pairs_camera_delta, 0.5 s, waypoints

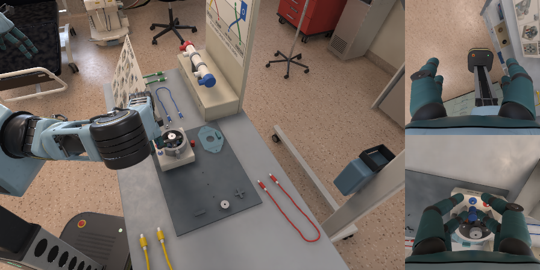R -184 42 907, 1 64 77, -55 -64 54, 28, tips 18 -22 131, 19 22 131, -19 14 130, -19 -15 129. L -692 -311 889, 0 63 78, 99 12 -10, 112, tips 19 66 131, 19 -66 131, -19 -66 131, -19 66 131. Base. Camera 848, 0 -63 -78

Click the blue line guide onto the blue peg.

R: position x=-2 y=+12 z=+15 rotation rx=+0.2 ry=-0.1 rz=+0.0 grip=+1 thumb thumb_x=+0 thumb_y=+0 thumb_z=+0 index index_x=+0 index_y=+0 index_z=+0 middle middle_x=+0 middle_y=-12 middle_z=-5 ring ring_x=+0 ring_y=+12 ring_z=-5 | L: position x=+0 y=+0 z=+0 | base forward=+0 left=+0 turn_left=+0.0
